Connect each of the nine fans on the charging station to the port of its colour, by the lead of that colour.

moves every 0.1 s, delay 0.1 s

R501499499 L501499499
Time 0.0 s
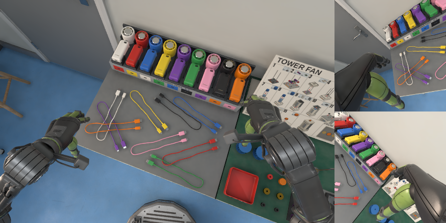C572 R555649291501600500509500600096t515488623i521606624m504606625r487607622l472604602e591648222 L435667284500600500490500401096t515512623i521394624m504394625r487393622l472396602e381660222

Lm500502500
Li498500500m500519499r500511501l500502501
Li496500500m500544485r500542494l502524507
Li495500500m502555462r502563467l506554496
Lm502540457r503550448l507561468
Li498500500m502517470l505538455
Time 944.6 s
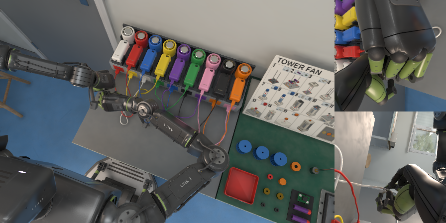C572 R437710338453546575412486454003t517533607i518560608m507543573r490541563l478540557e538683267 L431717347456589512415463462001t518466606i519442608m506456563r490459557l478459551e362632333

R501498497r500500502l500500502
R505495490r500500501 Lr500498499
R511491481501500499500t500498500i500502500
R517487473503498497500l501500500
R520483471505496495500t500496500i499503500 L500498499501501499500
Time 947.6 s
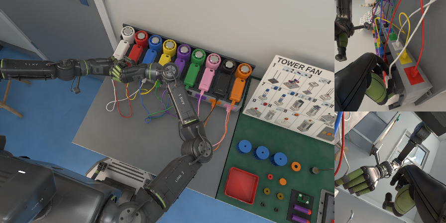C572 R450683359426503567433500426010t517529606i517564608m507543574r490541566l479539559e527690277 L443714377532557576407505536002t518466606i519442608m506455562r490457556l478458550e339656332

L500499501
hold
L500499502
L501499502
L501498502
L501498503
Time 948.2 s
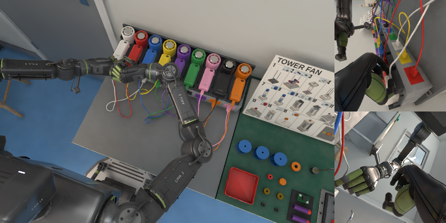C572 R449683359426503567433500426010t517529606i517564608m507543574r490541566l479539559e527690277 L444714377532557576407505536002t518466606i519442608m506455562r490457556l478458550e339656332

hold
hold
hold
L500499500
hold
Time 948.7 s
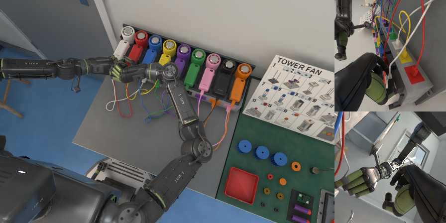C572 R449683360426503567433500426010t517529606i517564608m507543574r490541566l479539559e527690277 L444714378532557576407505536002t518466606i519442608m506455562r490457556l478458550e339656332

hold
hold
L501499502500500501500t502486494i503514492m500500501l500500501
L501499504501500502500t502479488i504520486r500500501
L501498505501500502500t502477486i505522484
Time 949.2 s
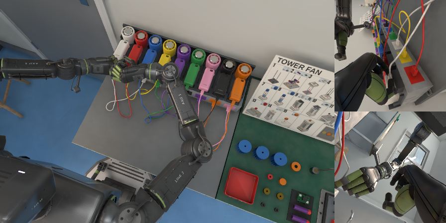C572 R449683360426503567433500426010t517529606i517564608m507543574r490541566l479539559e527690277 L444714378532557576407504536002t519466606i518442607m506455563r490457556l478458551e340655332

L501499505t502476485
L502499506501499502500r500500499
L502499505501499503500m500500499
L501499505
L500500504500500500500
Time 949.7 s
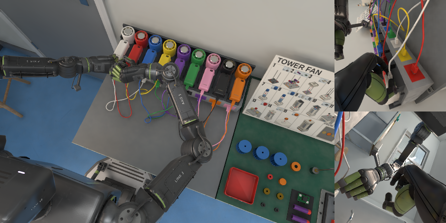C572 R450683360426503567433500426010t517529606i517564608m507543574r490541566l479539559e527690277 L444714380529557576407500536001t519464606i519442607m506455563r490457556l478458551e342652333

hold
L500499504501500501500
hold
hold
hold
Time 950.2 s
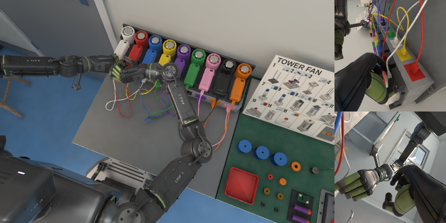C572 R450683359426503567433500426010t517529606i517564608m507543574r490541566l479539559e527690277 L444714380530557576407500536000t520464605i519442607m506455562r490457556l478458551e343652333

hold
Lt501479487i505522484
hold
hold
R499503490502506498500t500501500
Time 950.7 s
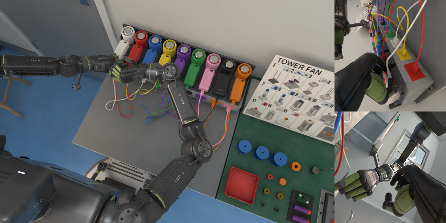C572 R449683360426503567433500426010t517529606i517564608m507543574r490541566l479539559e527690277 L444714381529557577407500536000t519464605i519443607m506455562r490457556l478458551e343652333

R497507478505513497500i500499500
R495511468507519495500t500503499i500496499m500500499r500500499
R493512464507522494500t500503500i500497500m499500500r500499500
R494509472505517496500t500502499i500498499
R496504486503509498500t500501500i500499500m500500501
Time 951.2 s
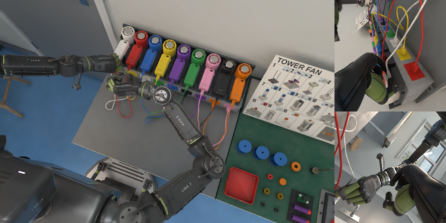C572 R448688347450501586414512450006t518532606i518562608m506543574r490540566l479539559e540691259 L444714381529557577407499536000t519463605i519443607m506455562r490457556l478458551e343652333

R496503494501506498500t500501499i500497499m500501500
R496504494501506497500t500500501i500500501
R496504494501506497500i500501500
R496503494501506498500m500500501
R492502493501505499500
